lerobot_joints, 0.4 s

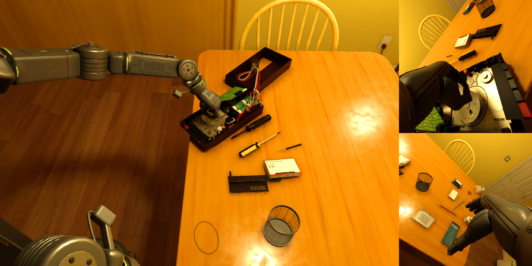R joints 118 41 -117 113 -110 64 -101, 540 -134 341, 0 0 -100, 100 0 0, 81, tips 13 -10 103, 18 89 104, 3 90 105, -11 90 102, -24 88 86. L joints 43 52 -47 45 100 -47 -56, 571 486 68, 0 0 -100, -91 41 -1, 0, tips 14 -34 91, 16 -43 92, 5 -37 54, -8 -35 48, -18 -34 44. Torso joints 765. Camera 592 -207 808, -6 64 -77, 100 6 -2
{"right_j1.pos": 118.5, "right_j2.pos": 41.2, "right_j3.pos": -116.7, "right_j4.pos": 113.2, "right_j5.pos": -110.5, "right_j6.pos": 63.7, "right_j7.pos": -101.5, "right_grip.pos": 100, "right_thumb_x.pos": 12.5, "right_thumb_y.pos": -10.4, "right_thumb_z.pos": 103.3, "right_index_x.pos": 17.8, "right_index_y.pos": 89.0, "right_index_z.pos": 104.3, "right_middle_x.pos": 3.3, "right_middle_y.pos": 89.6, "right_middle_z.pos": 105.3, "right_ring_x.pos": -10.6, "right_ring_y.pos": 89.9, "right_ring_z.pos": 102.2, "right_little_x.pos": -23.7, "right_little_y.pos": 87.8, "right_little_z.pos": 85.8, "left_j1.pos": 43.0, "left_j2.pos": 52.2, "left_j3.pos": -46.8, "left_j4.pos": 44.7, "left_j5.pos": 100.3, "left_j6.pos": -47.2, "left_j7.pos": -55.5, "left_grip.pos": 0, "left_thumb_x.pos": 14.2, "left_thumb_y.pos": -34.2, "left_thumb_z.pos": 90.8, "left_index_x.pos": 16.0, "left_index_y.pos": -42.7, "left_index_z.pos": 91.7, "left_middle_x.pos": 5.1, "left_middle_y.pos": -37.4, "left_middle_z.pos": 53.9, "left_ring_x.pos": -8.1, "left_ring_y.pos": -35.4, "left_ring_z.pos": 48.2, "left_little_x.pos": -18.2, "left_little_y.pos": -34.4, "left_little_z.pos": 43.8, "t1.pos": 765.4}

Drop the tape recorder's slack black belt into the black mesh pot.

{"right_j1.pos": 118.5, "right_j2.pos": 41.2, "right_j3.pos": -116.7, "right_j4.pos": 113.3, "right_j5.pos": -110.5, "right_j6.pos": 63.7, "right_j7.pos": -101.5, "right_grip.pos": 100, "right_thumb_x.pos": 12.5, "right_thumb_y.pos": -10.3, "right_thumb_z.pos": 103.3, "right_index_x.pos": 17.8, "right_index_y.pos": 89.0, "right_index_z.pos": 104.3, "right_middle_x.pos": 3.3, "right_middle_y.pos": 89.6, "right_middle_z.pos": 105.3, "right_ring_x.pos": -10.6, "right_ring_y.pos": 89.9, "right_ring_z.pos": 102.2, "right_little_x.pos": -23.7, "right_little_y.pos": 87.8, "right_little_z.pos": 85.8, "left_j1.pos": 35.5, "left_j2.pos": 60.5, "left_j3.pos": -36.5, "left_j4.pos": 51.4, "left_j5.pos": 111.7, "left_j6.pos": -47.4, "left_j7.pos": -63.3, "left_grip.pos": 0, "left_thumb_x.pos": 15.1, "left_thumb_y.pos": -39.9, "left_thumb_z.pos": 87.7, "left_index_x.pos": 16.8, "left_index_y.pos": -37.2, "left_index_z.pos": 88.4, "left_middle_x.pos": 5.1, "left_middle_y.pos": -37.5, "left_middle_z.pos": 53.8, "left_ring_x.pos": -8.2, "left_ring_y.pos": -34.8, "left_ring_z.pos": 48.8, "left_little_x.pos": -17.7, "left_little_y.pos": -33.7, "left_little_z.pos": 44.5, "t1.pos": 765.4}
